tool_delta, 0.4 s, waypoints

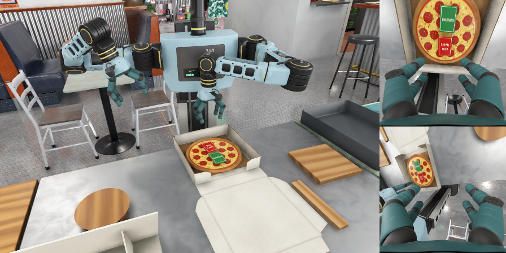R -211 311 777, 34 94 3, -94 34 -9, 82, tips 18 -49 131, 19 49 131, -19 49 131, -19 -49 131. L 56 462 885, 0 100 1, -92 0 -40, 65, tips 19 40 131, 19 -40 131, -19 -40 131, -19 41 131. Base. Camera 622, -2 50 87, 100 5 0

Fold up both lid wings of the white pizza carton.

R497503499500500500499t500499500i500500499m500500500r500500500 L496502499500500499501i500500500m500499500r500500500 B458446605
